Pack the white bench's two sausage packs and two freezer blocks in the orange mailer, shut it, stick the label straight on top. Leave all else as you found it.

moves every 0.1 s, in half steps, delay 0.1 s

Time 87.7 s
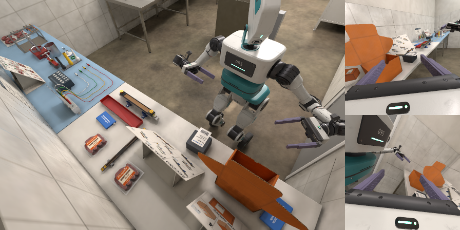C553 R537682449570510429437461432128e519730539 L614691354400507497497504600128e693722421

hold
E491499
E468497
E436494
E403491
E377488
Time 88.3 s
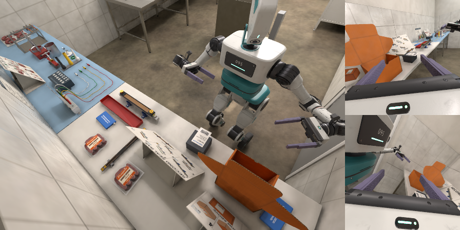C553 R537682449570510429437461432128e519730539 L614691354400507497497504600128e693722421

E362486
E361486
E373488
E397490
E432493
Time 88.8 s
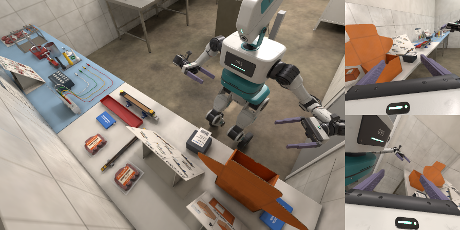C553 R537682449570510429437461432128e519730539 L614691354400507497497504600128e693722421

hold
hold
hold
hold
hold
hold
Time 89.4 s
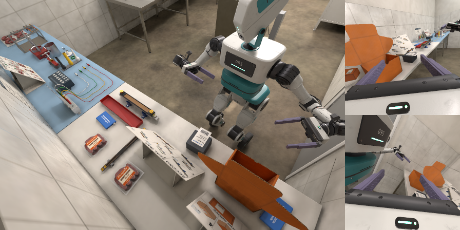C553 R537682449570510429437461432128e519730539 L614691354400507497497504600128e693722421

hold
R500496500 L500496500
R500484500e500484500 L500484500e500484500
R500468500e502468501 L500468500e499466502
R500456500e500456500 L500456500e500456500
R500448500e495454498 L500448500e502454496
R500450500e495454498 L500448500e502456496
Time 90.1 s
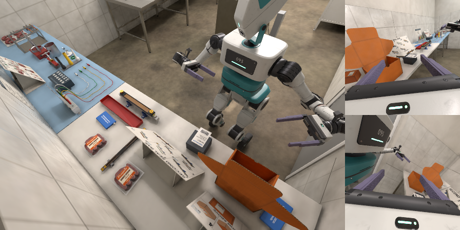C553 R537676449570510429437461432128e519724539 L614685354400507497497504600128e693716421

R500454500e496456500 L500454500e501458498
R500458500e500460500 L500460500e500460500
R500460500e500460500 L500460500e499460502
R500462500e502460501 L500462500e499460502
R500462500e502460501 L500462500e499460502
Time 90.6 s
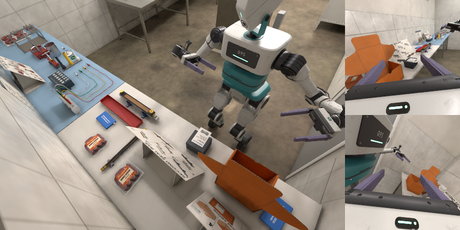C553 R537663449570510429437461432128e518712539 L614672353400507497497504600128e693704420

R500464500e504462502 L500464500e499460502
R500472500e509464504 L500472500e498464505
Re509480504 Le498478505
R500498500
L500500500
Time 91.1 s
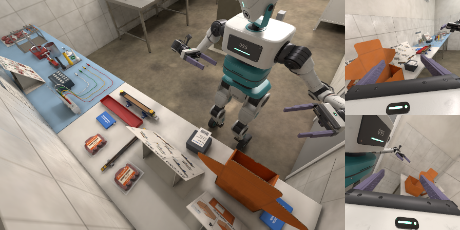C553 R537655449570510429437461432128e519703540 L614664354400507497497504600128e693695421

hold
hold
L474508484503492497500
L446520469507482494500
L425528458510474493500
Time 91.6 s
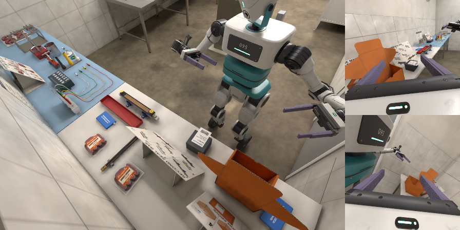C553 R537655449570510429437461432128e519703540 L612665352400508495495503600128e692695421

L416530452512470492500
L412530452514470493500
L409528453514472493500
L408522456516476494500
L407514463520482496500
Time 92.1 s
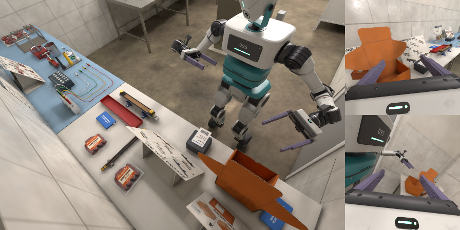C553 R537655449570510429437461432128e519703540 L589673340405517472471493595128e693694415

L404502470525488498500e475472399
L405492477529494498500e457474395
L425478491530492496500
L450466504531488494500
L476456514530484492500
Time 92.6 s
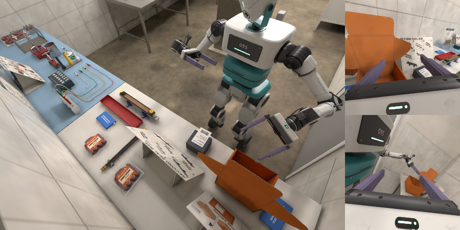C553 R537655449570510429437461432128e519703540 L565673333409527468460472587128e685686389

L498454519525480487500
L515452526524478486500
L524450529522476486500
L530452531521476483500
L532454532520476485500e507386455
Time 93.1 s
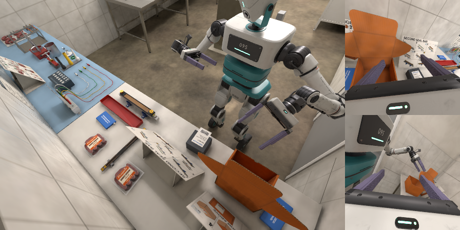C553 R537655449570510429437461432128e519703540 L565660339420545460441458569128e680673374

L528462526516480488500e513390471
L521472521513486490500e504418482
L517476516512488492500e482458481
L516476514510488492500
L515474515510490493500
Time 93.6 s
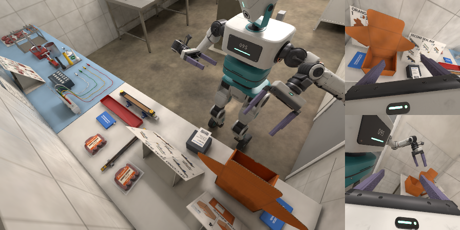C553 R537655449570510429437461432128e519703540 L572650346435561454424457550128e677649364

L512478516509492495500e459498479
L507488510504494495500e473492486
L501496503501498498500e489494495
Le498502499
hold
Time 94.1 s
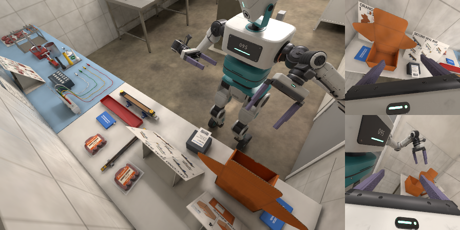C553 R537655449570510429437461432128e519703540 L575647348441566454420458543128e671648361

B500500497
L500498500 B500500486
B500500471
L497500501 B500500463
B500500468
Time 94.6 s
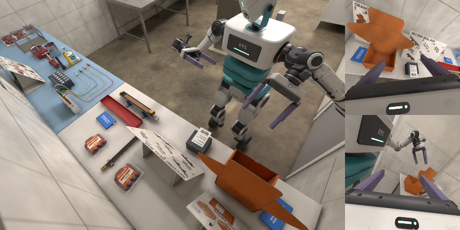C553 R535655453566510425433461436128e523703546 L567647351438565457423458548128e662649357

B500500484
L503500497 B503500493
B507500490
B513500480
L496500501 B518499471
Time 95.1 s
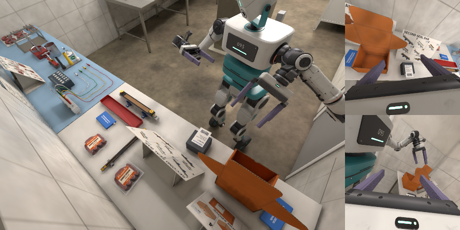C553 R532655457561510422430461440128e525703549 L558647352435565461426458552128e656649354

R498500501 B523499462
B527499454
L498502501 B532499447
B535498441
B539498436
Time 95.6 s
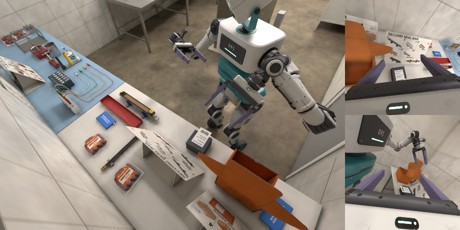C553 R516655463547510412420461453128e524703556 L523647356429565473436458565128e613649338

B542497431
B544497426
B546497422
R500500502 L498498502 B548497420
B549496419
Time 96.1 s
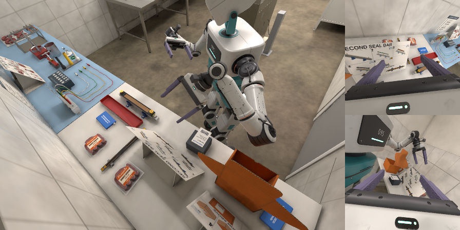C553 R494655477524510403411461474128e526703563 L475647371425565491454458578128e564649332

B549496418
B549496418
B548496420
B546496423
B544497426
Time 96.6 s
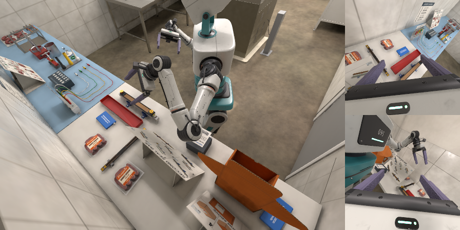C553 R474655500493510401408461503128e530703573 L422647406426566514480458589128e495649341

B542498429
B539498434
L502500499 B536498440
B532498446
B528499453
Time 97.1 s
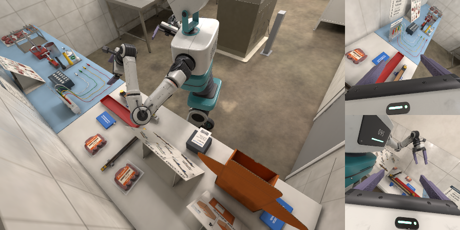C553 R462655524468510406412462526128e536703580 L388647446432566533504458591128e442649365

B524499461
L500498497 B519500469
B513500477
R500500497 L503498497 B508500486
hold
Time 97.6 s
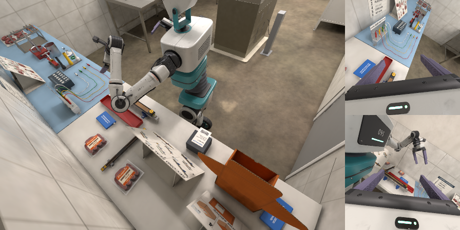C553 R459655538455510411416462538128e539703583 L375647471437566542516458589128e417649383

L501500499
L500500497
hold
hold
hold
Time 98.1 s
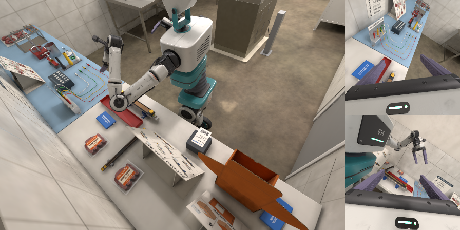C553 R459655539454510412416461539128e540703583 L375647472438565543517458589128e416649383

hold
L511474494498492493500
L518452483498484485500e456470549
L505454453496476486500e489446506
Re500500500 L486470414495470488500e529450462
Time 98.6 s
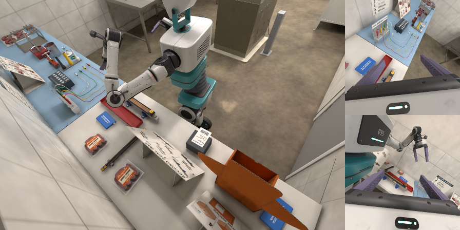C553 R459655539454510412416462539128e540703583 L376640469439570537507458591128e411646389

L472486394497470489500e545470447
L463496392497472492500
L462500393495472493500
L462500393495470493500
L462500393497470495500
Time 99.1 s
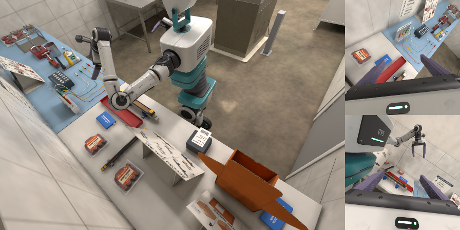C553 R459655539454510412416461539128e540703583 L368638441438576517478462590128e422638377

L462502393495472493500
L463504394495472493500
L463508397495472493500
L465520398495474490500
L466536403497476489500
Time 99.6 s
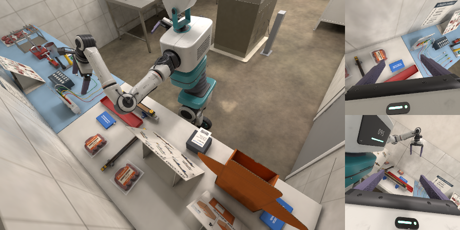C553 R459655539454510412416461539128e540703583 L358639412442581499453467582128e431636370

L468556412499478486500
L473572425500482482500
L479586443503486479500
L482596457504490477500
L487602464504492477500
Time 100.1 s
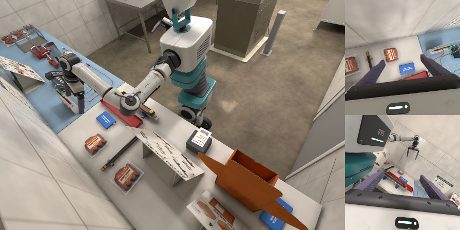C553 R459655539454510412416461539128e540703583 L350658392458590491435476572128e437634367

L487602467506494478500
L487602470506494478500
L489602471506496478500
L489602471504496477500
L488600468504494477500
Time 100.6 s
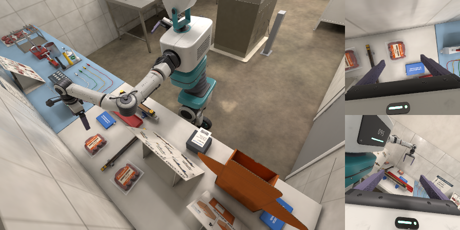C553 R459655539454510412416461539128e540703583 L346689382481598495427489567128e431637370

L489602471506494478500
L489596471506494478500
L489576477505496483500
L492554485502498489500
L497528492500498494500
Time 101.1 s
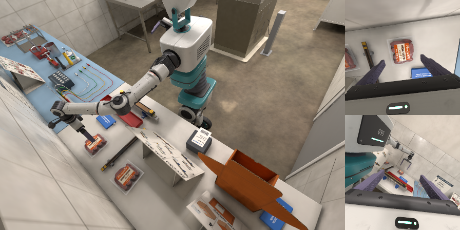C553 R459655539454510412416462539128e540703583 L344710375499600501423499564128e421646378

hold
hold
L499500499
hold
hold
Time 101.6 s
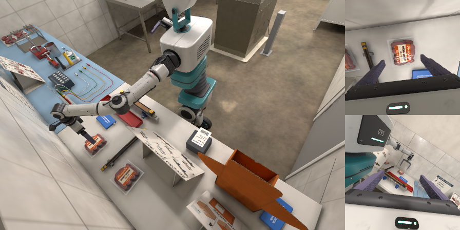C553 R459655539454510412416461539128e540703583 L344713374500600500422500563128e418648381

hold
L499524501
L497550503500502500500
L497570503500504500500
L496574502
L497564500
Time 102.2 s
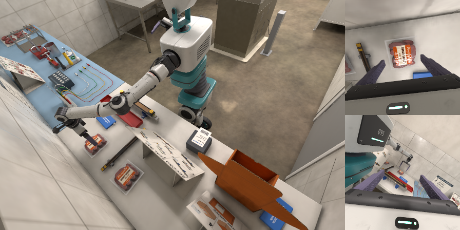C553 R459655539454510412416461539128e540703583 L343724375500600500423500564128e417652383

L499550501
L500542500
L499534499
L499520499
hold
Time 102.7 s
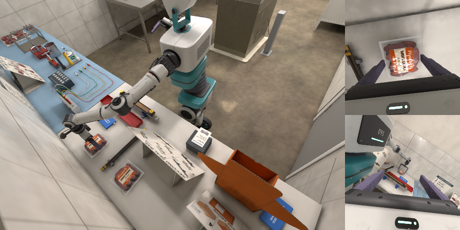C553 R459655539454510412416461539128e540703583 L343736375500600500423500564128e416656385

hold
L500498500500502500460
L500500500500502500460
L500500500500500500460
hold
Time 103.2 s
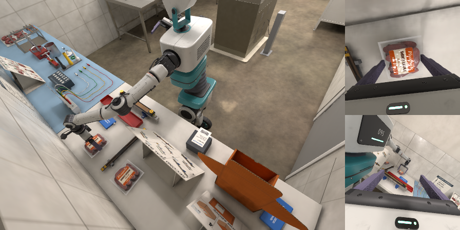C553 R459655539454510412416461539128e540703583 L343737375500600500424500565128e416656385

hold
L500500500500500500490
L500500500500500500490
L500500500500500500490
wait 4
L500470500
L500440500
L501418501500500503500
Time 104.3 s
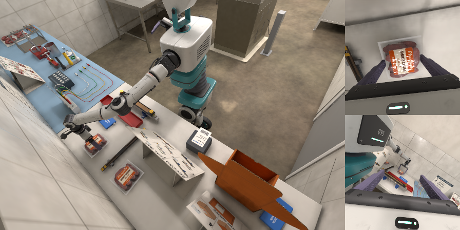C553 R459655539454510412416462539128e540703583 L343735375500600500424500565124e416655385

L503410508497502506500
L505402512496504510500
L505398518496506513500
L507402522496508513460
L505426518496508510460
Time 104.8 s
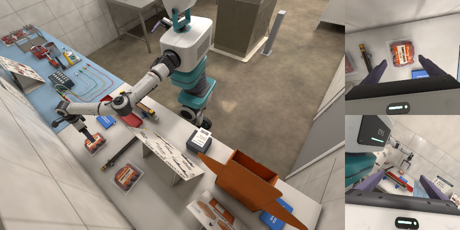C553 R459655539454510412416461539128e540703583 L344710377493600497426497567114e424644376

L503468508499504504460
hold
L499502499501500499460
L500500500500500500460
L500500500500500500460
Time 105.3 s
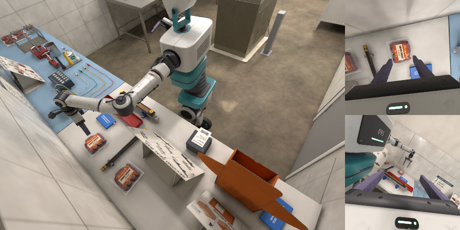C553 R459655539454510412416461539128e540703583 L344700380488599496428494570064e427641373

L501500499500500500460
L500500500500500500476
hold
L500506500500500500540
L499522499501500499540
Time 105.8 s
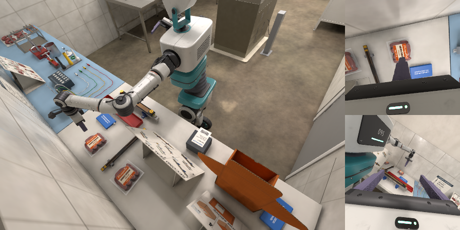C553 R459655539454510412416461539128e540703583 L344700380488599496428494570000e427641373

L498536496501498496540
L497542495503498494540
L498542496503498494540
L498542496501498496540
L497542497501498496540
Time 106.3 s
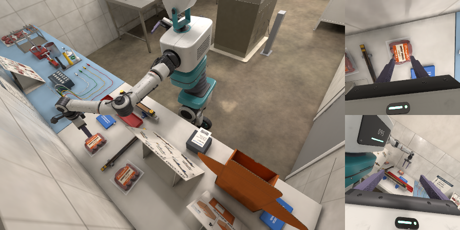C553 R459655539454510412416461539128e540703583 L344710378492600497427496568079e424645375

L496540496501498496540
L496540496501498496500
L498540496501498496500
L498542496503498494500
L498542496
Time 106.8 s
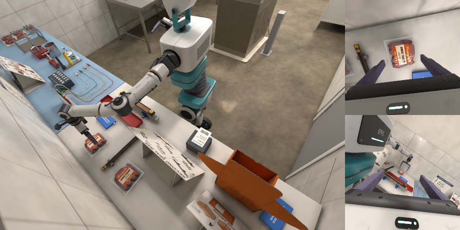C553 R459655539454510412416461539128e540703583 L343720378496600499426498567128e421649379

L497542497501498496500
L498542496
L497544497
L499544499500500500500
L500536500
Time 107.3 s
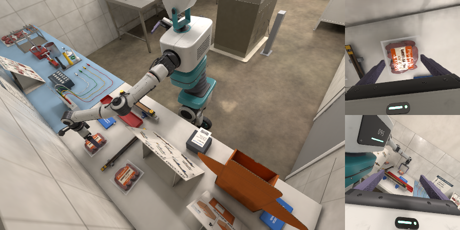C553 R459655539454510412416461539128e540703583 L343732377500600500425500566128e417654384

L500518500
L500504500
hold
L499500499500500500460
L500500500500500500460
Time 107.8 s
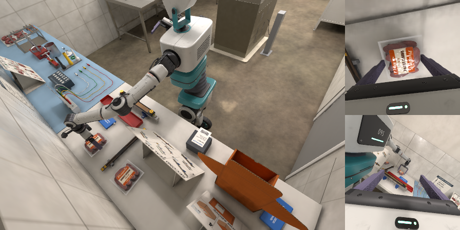C553 R459655539454510412416461539128e540703583 L343737377500600500425500566128e416656385

L500500500500500500460
L501500499500500500460
L500500500500500500490
L500500500500500500490
L500500500500500500490
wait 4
L500486500
L500472500
